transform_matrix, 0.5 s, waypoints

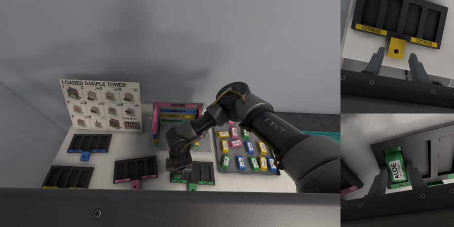R 283 -33 27, 0 0 -100, -4 -100 0, 40. L 144 512 53, 50 -1 -86, -2 -100 0, 50. Base. Head 1 56. Camera 121 2 771, 56 1 -83, 2 -100 0
right matrix: 0.999 -0.043 -0.003 0.283 -0.043 -0.999 -0.002 -0.033 -0.003 0.002 -1.000 0.027; gripper: 0.040
left matrix: 0.865 -0.021 0.502 0.144 -0.018 -1.000 -0.012 0.512 0.502 0.001 -0.865 0.053; gripper: 0.050
base: 0.000 0.000 0.000
head: 0.017 0.976

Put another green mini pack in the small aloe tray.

right matrix: 0.999 -0.043 -0.003 0.283 -0.043 -0.999 -0.002 -0.034 -0.003 0.002 -1.000 0.049
